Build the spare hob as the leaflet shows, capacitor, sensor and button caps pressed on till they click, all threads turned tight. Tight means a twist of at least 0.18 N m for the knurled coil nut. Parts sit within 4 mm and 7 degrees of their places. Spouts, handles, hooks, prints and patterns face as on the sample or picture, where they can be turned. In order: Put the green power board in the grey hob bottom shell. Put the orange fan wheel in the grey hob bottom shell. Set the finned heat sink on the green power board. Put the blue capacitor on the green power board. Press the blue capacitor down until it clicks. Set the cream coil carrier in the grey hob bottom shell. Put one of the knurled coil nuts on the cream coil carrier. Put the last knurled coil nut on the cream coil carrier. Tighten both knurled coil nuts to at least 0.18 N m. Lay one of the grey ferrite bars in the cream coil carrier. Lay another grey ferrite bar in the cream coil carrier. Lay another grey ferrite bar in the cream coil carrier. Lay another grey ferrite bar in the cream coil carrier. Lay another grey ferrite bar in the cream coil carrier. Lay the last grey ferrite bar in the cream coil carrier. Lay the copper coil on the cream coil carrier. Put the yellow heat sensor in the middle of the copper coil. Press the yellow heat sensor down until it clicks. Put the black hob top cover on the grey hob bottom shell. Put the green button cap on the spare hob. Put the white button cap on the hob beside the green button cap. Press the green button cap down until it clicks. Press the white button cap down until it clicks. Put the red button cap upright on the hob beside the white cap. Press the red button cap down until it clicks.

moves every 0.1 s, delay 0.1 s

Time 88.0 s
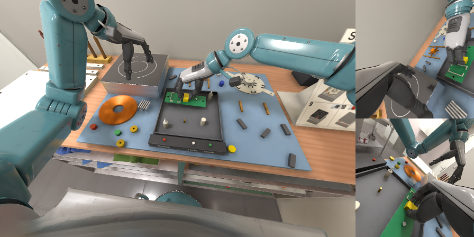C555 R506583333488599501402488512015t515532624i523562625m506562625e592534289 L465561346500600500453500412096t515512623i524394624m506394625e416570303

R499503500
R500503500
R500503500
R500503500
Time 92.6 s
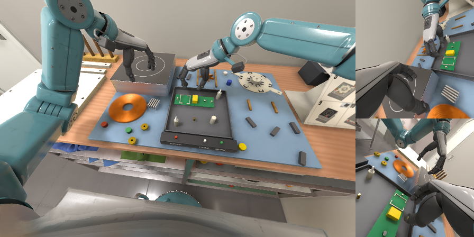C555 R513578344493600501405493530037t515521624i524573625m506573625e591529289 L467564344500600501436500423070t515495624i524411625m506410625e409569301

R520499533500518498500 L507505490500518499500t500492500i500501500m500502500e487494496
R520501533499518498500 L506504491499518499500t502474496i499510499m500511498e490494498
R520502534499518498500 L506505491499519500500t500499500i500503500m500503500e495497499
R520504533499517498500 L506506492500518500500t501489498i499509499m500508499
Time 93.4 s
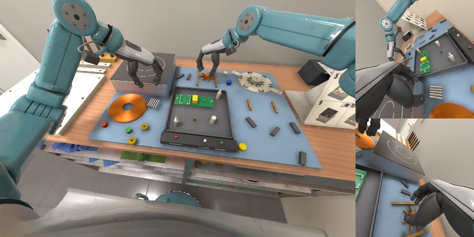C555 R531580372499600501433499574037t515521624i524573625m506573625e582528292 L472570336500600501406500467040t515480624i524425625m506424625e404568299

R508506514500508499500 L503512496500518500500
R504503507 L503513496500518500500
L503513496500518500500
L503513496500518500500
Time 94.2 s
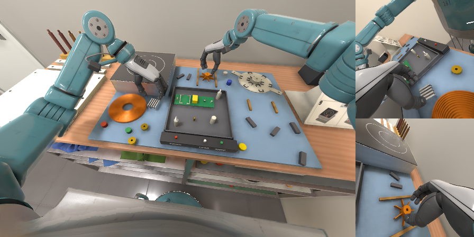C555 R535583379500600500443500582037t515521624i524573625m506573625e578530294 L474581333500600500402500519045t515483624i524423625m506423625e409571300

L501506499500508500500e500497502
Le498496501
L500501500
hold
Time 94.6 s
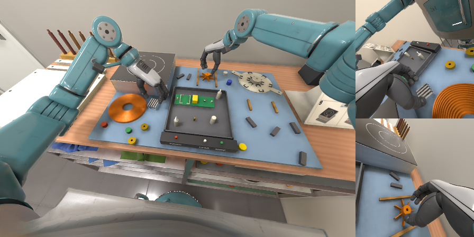C555 R535583378500600500443500582037t515521624i524573625m506573625e578530294 L475584333500600500405500532045t515483624i524423625m506423625e410571300

hold
R500507501
R500514501
R500517500e499505501
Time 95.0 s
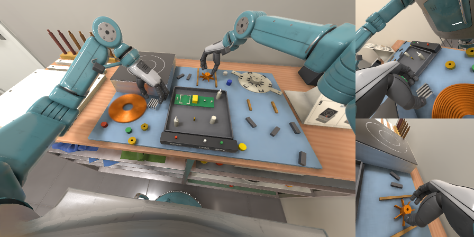C555 R535585379500600500443500582037t515521624i524573625m506573625e578531294 L475584332500600500405500532045t515483624i524423625m506423625e410571300

R500514500t500503500i500499500m500498500
R500508500t500505500i500497500m500496500
R500504500t500505500m500496500
Rt500504500i500497500m500496500
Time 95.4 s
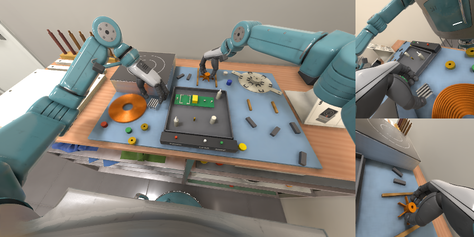C555 R535590379500600500443500582032t515524624i524571625m506570625e577533294 L475584332500600500405500532045t515483624i524423625m506423625e410571300

Rt500504500i500497500m500496500
Ri500497500m500496500
Rt500504500i500497500m500496500
Rt500504500i500497500m500496500
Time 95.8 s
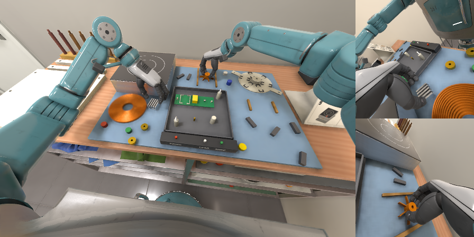C555 R535590379500600500443500582023t515528624i524567625m506565625e577533295 L475584332500600500405500532045t515483624i524423625m506423625e409571300

Rt500504500i500497500m500495500
R500499500t500499500i500497501m500501500
R500497500i500497501
R500494499i500496500
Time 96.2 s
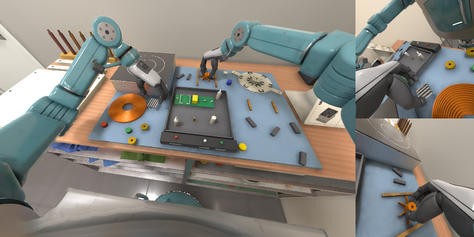C555 R535590379500600500443500582021t515528625i524565626m506564626e577533294 L475584332500600500405500532045t515483624i524423625m506423625e409571300

R498491494i499493500
R496489487t500503499i499498499m500499499
R492486475t501508498i499498499m500497499
R489483464t501509498
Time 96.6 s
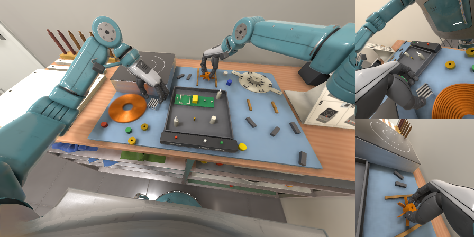C555 R533586375500600500443500582021t515527624i524562626m506565625e580530293 L475584332500600500405500532045t515483624i524423625m506423625e409571300

R486482456500499501500i500497499m500497499e524468483
R484485452t501508498i499495498m500496499e519468483
R483489451499498500500t501509498i499494499e514471483
R484494450t501511497i499494498m500495498e511475484
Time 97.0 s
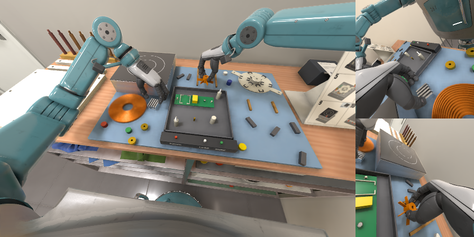C555 R527579356500600501442499581019t515529624i524562625m506564625e590517286 L475584332500600500405500532045t515483624i524423625m506423625e409571300

R484497450499499500500t501512497i499493498e509478485
R483500449499499500500t501513497m500495498e506481487
R483502450499499500500e503483489
R483504450499499500500e500486492
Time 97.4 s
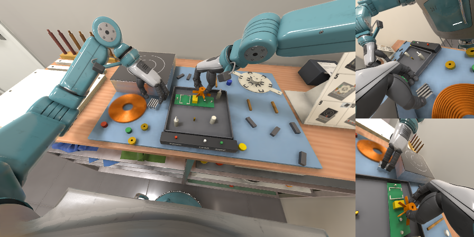C555 R520578335500600501440499580018t515530624i524562625m506564625e594507280 L475584332500600500405500532045t515483624i524423625m506423625e409571300

R484506452499499500500e500491495
R486507456e499495498
R489506466499499501500e498498500
R492504478
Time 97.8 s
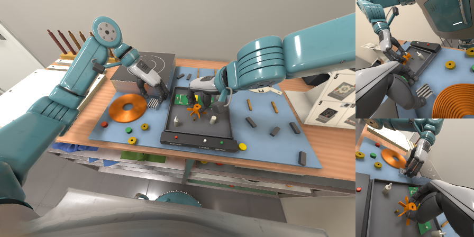C555 R514580316500600501439500580018t515530624i524562625m506564625e594503278 L475584332500600500405500532045t515483624i524423625m506423625e409571300

R496502490t501510497i499495499m500496499
R499501497t500508498i499496499m500497499
hold
hold
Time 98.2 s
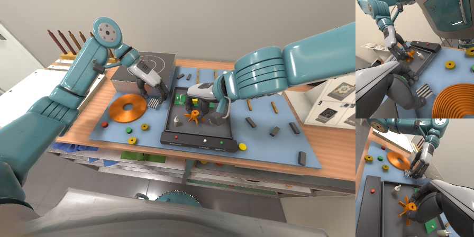C555 R513581312499600500439500579018t515530624i524562626m506564625e593503278 L475585333500600500405500532045t515483624i524423625m506423625e410571300

R500501500503500499500t501510497i499494498m500495498 L498507500
R500502499505499498500 L497514499
R500502499504499499500 L498516499
R500502499 L500514499t500497500i500502500m500503500
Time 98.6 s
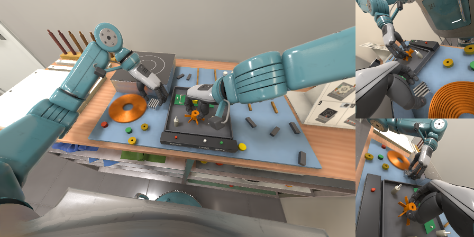C555 R513582312501600504438497579018t515530624i524562625m506564625e593503278 L474588332500600500405500532045t515483624i524423625m506423625e409572299

R501503500 L500509500t500495500i500504500m500505500
R500504500 L500504500t500495500i500504500
R500505500 Lt500496500i500504500m500505500
R500506500 Lt500496500i500504500m500505500
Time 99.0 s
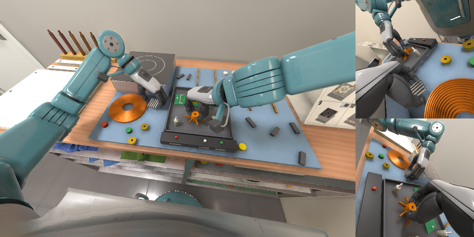C555 R513583312501600505438496579018t515530624i524562625m506564625e593504279 L474591332500600500405500532036t515479624i524427625m506427625e408574298

R500506500 Lt500502500i500504500m500505500
R500506500 Lt500502500i500504500m500499500
R500507500 Lt500496499i499500500m500501499
R500506500 Lt501488498i499501500m500503499
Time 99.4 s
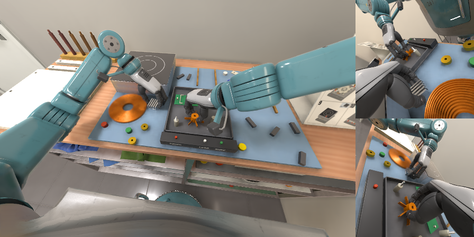C555 R513586312501600505438496579018t515530624i524562625m506564625e593506280 L474591332500600500405500532035t515480624i524431625m506430625e408574298

R500504500 Lt501482497i499504499m500507498
Lt501484497i499506499m500508498
Li499508498m500509497
Ri499495499
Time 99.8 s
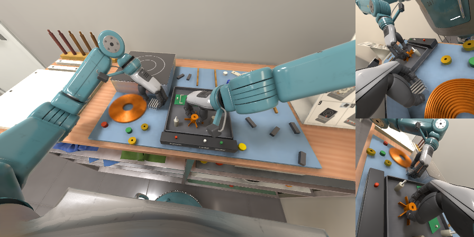C555 R513587312501600505438496579018t515530624i524562625m506564624e593508281 L474591332500600500405500532031t516476624i523429625m506430625e408574298

hold
Rt502512497 L501498497
Rt502514496i499493498m499494498 L503496495
Rt502515496 L504498495
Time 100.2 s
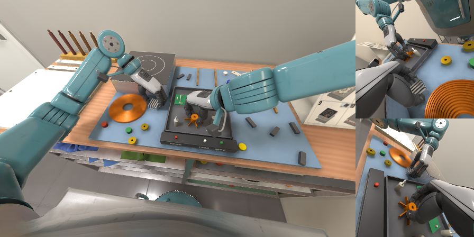C555 R513587312501600505438496579018t515530624i524562626m506564624e593508281 L474591332500600500405500532031t515476624i523430625m507430625e408574298

L503502496
Rt502510498i499495499m500496499
Rt502511497i499494498
Rt502512497m500495499
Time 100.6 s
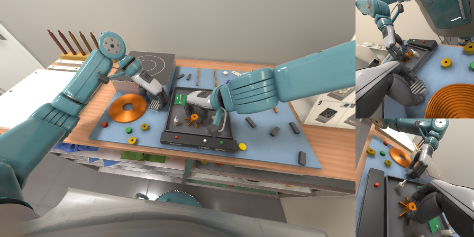C555 R513587312501600505438496579018t515530624i524562626m506563624e593508281 L475591330500600500405500532031t515476624i523430625m507430625e408575298

Rt502514496i498493498m500494498
Rt501511497i499494498m500495498 Lt500489497i500505499m500507498
R500500500t500504499i500498499m500499499 Lt500496500i500502500m500502500
R500499500t500499500i500501500m500501500 Lt500501500i500499500m500499500
Rt500499500m500502500 Lt500501500i500498500m500499500
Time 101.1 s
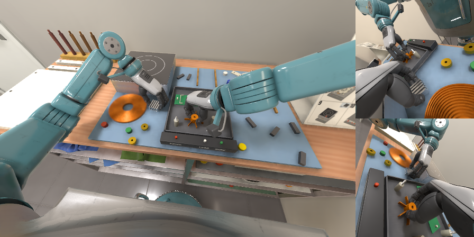C555 R513587312501600505438496579018t515530624i525562625m506563624e593508281 L475591330500600500405500532032t515477624i524430625m507430625e408575298

Rt500498500i500502500m500502500 L500499500t500501500i500498500m500498500
Rt500498500i500503500m500503500 L500496500t500502500i500497500m500498500
R500499501t500494500i500507500m500506500 L500494500t500503500m500497500
R500497501t500496500 L501491500
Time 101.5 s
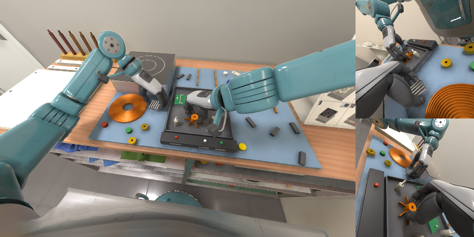C555 R513587312501600505438497579023t515527624i525564626m506566625e593508281 L475591330500600500405500532036t515479624i524427625m507428625e408575298

R500494500m501503501 L501490500i500499500m500498500
R500491500 L500493500500497500500t500506500i500495500m500494500
R501490500i499500500e499489494 L500497500500493500500i500495500
R504490505500501500500m500499500 L499499500500489500500
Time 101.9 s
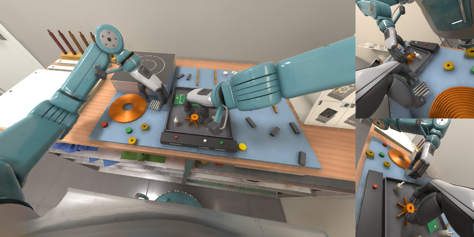C555 R513585312501600505438496579032t515524624i524570626m506571625e593506280 L475587330500600500405500531042t515482624i524425625m507424625e408573299

R510490512 L499500500499486500500i500498500
R519487523499503500500 L500499500500484500500
R527484532499504500500 L501499499500483500500
R532486537499504500500 L500499499500482500500
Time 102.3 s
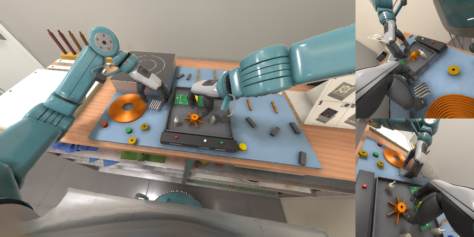C555 R517580317501600505440497580032t515523624i523570626m506570625e596502276 L475586330500600500401500512051t515486624i524421625m507420625e406574297

R534489540499504500500 L500499500500481500500
R535494541499504500500e509505496 L500499500500481500500
R536498542499504500500 L500499500500482500500
R536500542500504500500 L499499500500482500500
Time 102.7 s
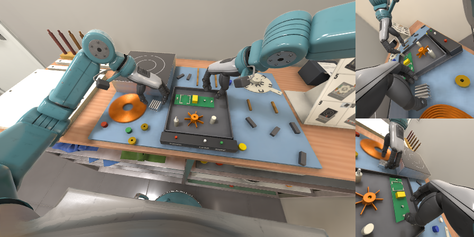C555 R531575333501600503445498583032t515523624i523570626m506570625e601503272 L475586330500600500401500484051t515486624i524421625m507420625e402575294

R535502542500504500500 L500499500500482500500
R535506541499504500500 L500499499500482500500
R534511540499504500500 L500499499500482500500
R533516538500504500500e495520513 L500499500500481500500
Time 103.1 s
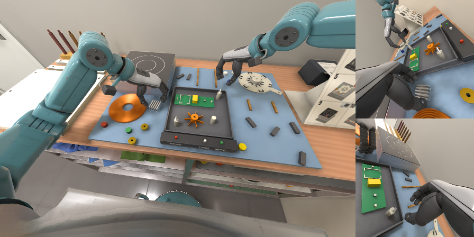C555 R546576351500600501450499587032t515523624i523570626m506570625e603511275 L475586330500600500409500459051t515486624i524421625m507420625e400576292

R530519535500504499500 L500499500500481500500
R522517526500503499500 L500499499500482500500
R513513516500502500500 L500499499500482500500
R506506508 L500499500500482500500
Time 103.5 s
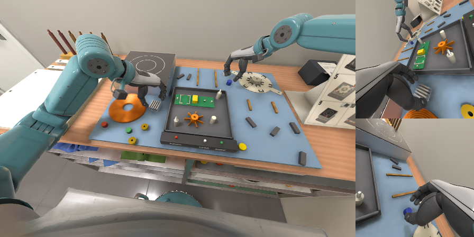C555 R559583365500600499455501589032t515523624i523570626m506570625e601520281 L475585330500600500424500435051t515486624i524421625m507420625e401577292

L500499500500482500500
L500499500500482500500
L500499499500482500500
L500499499500483500500e506496507
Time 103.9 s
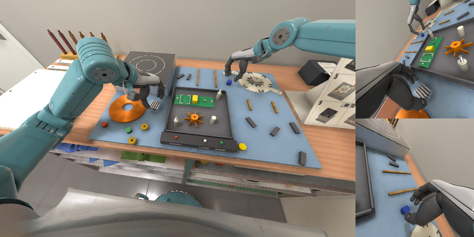C555 R560585367500600500455500590032t515523624i523570626m506570625e600522282 L475585330500600500444500417051t515486624i524421625m507420625e404578293

L500499499500485501500e502490508
L499499500500488501500e501489507
L500499500500491500500
L500500500500495500500e500496503
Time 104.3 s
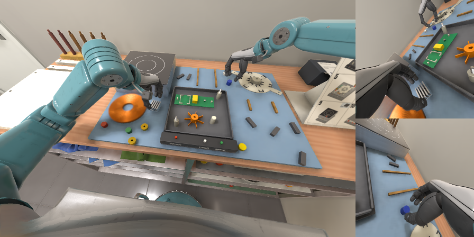C555 R560584367500600500455500590032t515523624i523570626m506570625e600522282 L475584329500600500464500407051t515486624i524421625m507420625e405575296

hold
hold
hold
L500508500500499500500e494499498
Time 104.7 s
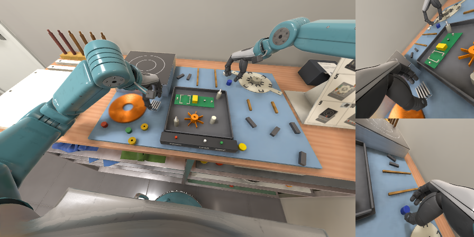C555 R560585367500600500455500590032t515523624i523570626m506570625e600522282 L475584329500600500468500405051t515486624i524421625m507420625e405574297

L499515499e490497496
L499516499500499500500e491500495
L499513500t500496500i500503500m500503500
L500509500t500494500i500505500m500505500
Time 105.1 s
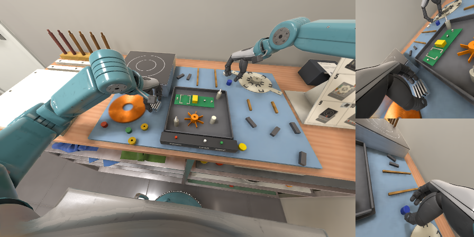C555 R560584367500600500455500590032t515523624i523570626m506570625e600522282 L475589329499600500469500405051t515486624i524421625m507420625e402573295

Lm500505500
L500501500t500495500i500505500m500505500
Lt500496500i500505500m500506500
Lt500501500i500505500m500506500
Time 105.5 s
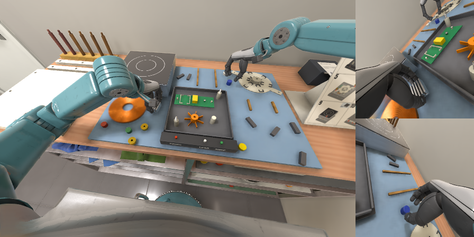C555 R560584367500600500455500590032t515523624i523570626m506570625e600522282 L475591329500600500469500405041t515481624i524425625m507425626e402574295

Lt500496499i500501500m500502499
Lt501489498i499503499m499503498
Lt501482497i499504499m499504498
Lt501483497i499506499m499506498
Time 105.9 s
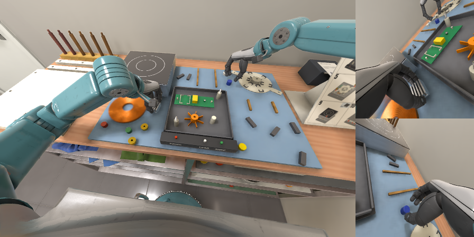C555 R560584367500600500455500590032t515523624i523570626m506570625e600522282 L475591329500600500469500405039t515481624i524427625m507427625e402574295

L500497500t501484497i500508499m500508498
L500492500
L500486500
L503481500500499500500i499508498
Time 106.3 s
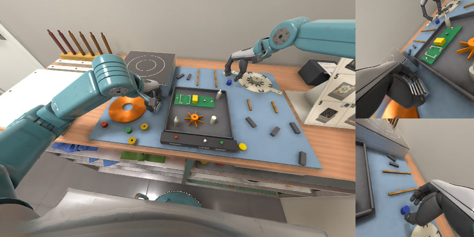C555 R560584367500600500455500590032t515523624i523570626m506570625e600522282 L475590329500600500469500405037t515479624i524427626m506427625e402573295

L515474503501497499500e515477520
L529471507502494499500e524464529
R501500500 L542480510502493499500e535462530
L551493512502492499500e543466526
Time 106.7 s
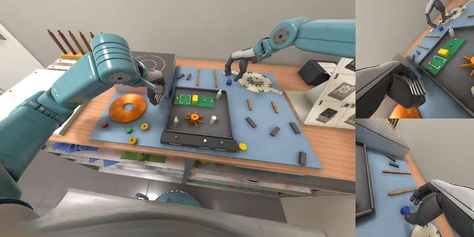C555 R560584367500600500455500590032t515523624i523570626m506570625e600522282 L481580331501600501474502404037t515479624i524427625m507427625e409565303

L553502513503492499500e546470521
L549506512503492499500e546482514
L531512507503494499500e531498505
L513516503
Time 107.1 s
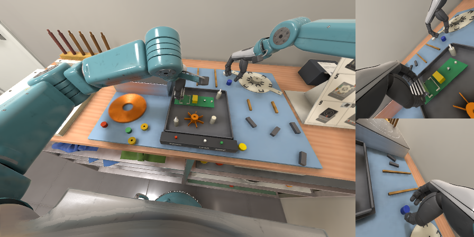C555 R560584367500600500455500590032t515523624i523570626m506570625e600522281 L502579336501600505485505401037t515479624i524427625m507427625e427552312

L502512501
hold
L500501499500500500500
L500500499
